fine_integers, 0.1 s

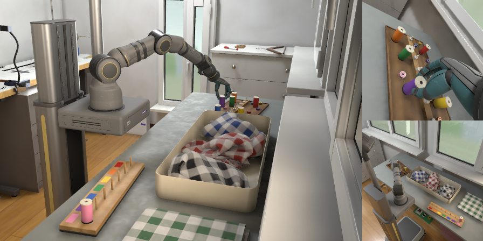R 435 526 84, 4 3 -100, 83 56 5, 23, tips 13 20 105, 21 55 106, 6 56 106. Base. Camera 778 -1299 580, -28 90 -32, 95 30 2
43535,52575,8401,14605,27573,698,2259,1271,2016,10474,2092,5488,10552,563,5580,10552,0,0,0

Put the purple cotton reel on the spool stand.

43773,51420,14825,15144,27422,330,758,1391,3528,10114,1946,4668,10336,529,4795,10262,0,4,0
